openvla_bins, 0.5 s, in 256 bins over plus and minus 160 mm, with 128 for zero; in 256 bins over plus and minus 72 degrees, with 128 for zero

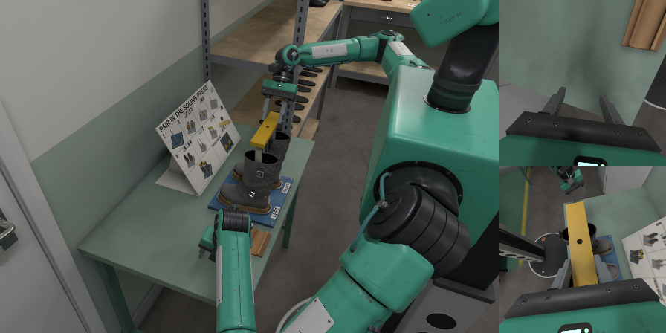R 74 -158 1141, -25 97 4, -94 -25 25, 44. L -102 267 984, -29 62 73, 89 45 -2, 67. Base. Camera 906, 4 -78 -63

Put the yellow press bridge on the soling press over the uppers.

128 138 135 128 128 128 78 128 128 128 128 128 128 155 128 128 128
